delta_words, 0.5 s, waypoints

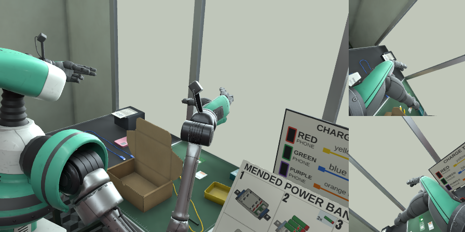R 105 330 900, -31 11 95, 93 -16 32, 96, tips 15 -12 123, 23 106 124, 6 106 125, -10 40 66, -21 39 60. L -306 371 1233, 99 15 -1, 4 -30 -95, 96, tips 15 12 123, 23 -106 124, 6 -106 125, -10 -40 66, -21 -39 60. Base. Camera 751, 2 40 92, 100 -5 0

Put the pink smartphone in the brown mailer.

R right 1 away 2 tipaway 0t500500500i499500500m499500500r500500500l501499500 L right 1 away 2 tipaway 0t500500500i499500500m500500500r500500500l500500500 B526519377
